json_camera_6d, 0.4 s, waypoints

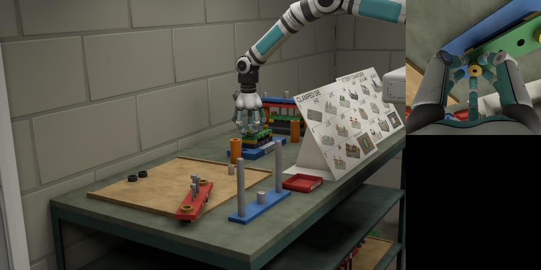R 177 -16 1960, 4 97 24, 88 8 -47, 37, tips 0 -26 146, 26 -8 146, 16 22 146, -16 21 147, -25 -8 147. Base. Camera 544, -4 -97 -23
{"arm": {"position": [0.177, -0.016, 1.960], "rotation": [0.471, -0.226, 0.853, 0.881, 0.079, -0.466], "gripper": 0.037, "thumb": [0.000, -0.026, 0.146], "index": [0.026, -0.008, 0.146], "middle": [0.016, 0.022, 0.146], "ring": [-0.016, 0.021, 0.147], "little": [-0.025, -0.008, 0.147]}, "base": [0.000, 0.000, 0.000]}

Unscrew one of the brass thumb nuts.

{"arm": {"position": [0.177, -0.018, 1.962], "rotation": [0.414, -0.227, 0.881, 0.909, 0.069, -0.410], "gripper": 0.026, "thumb": [0.000, -0.021, 0.146], "index": [0.020, -0.007, 0.146], "middle": [0.013, 0.018, 0.146], "ring": [-0.011, 0.015, 0.147], "little": [-0.018, -0.005, 0.147]}, "base": [0.000, 0.000, 0.000]}
